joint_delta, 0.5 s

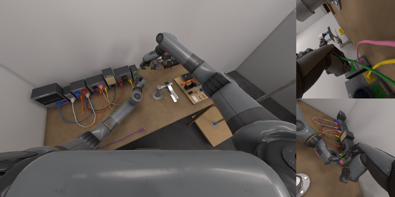R joints 62 24 -44 61 87 -70 -48, 667 -2 1000, -2 5 -100, 12 99 5, 18, tips 17 22 108, 26 70 109, 6 43 75, -13 40 66. L joints 15 13 -36 68 -92 -26 32, 668 84 900, 86 49 -14, -49 87 0, 0, tips 20 -37 124, 24 -48 118, 6 -45 115, -12 -33 68. Torso joints 745. Base. Head 0 58. Camera 119 0 1485, 53 0 -85, 0 -100 0

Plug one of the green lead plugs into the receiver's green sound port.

R500500500501500500500500t500500500i500501500m500500500r500500500 L494497505511510503481500t501496499i499505497m500500500r500500500 B500500500
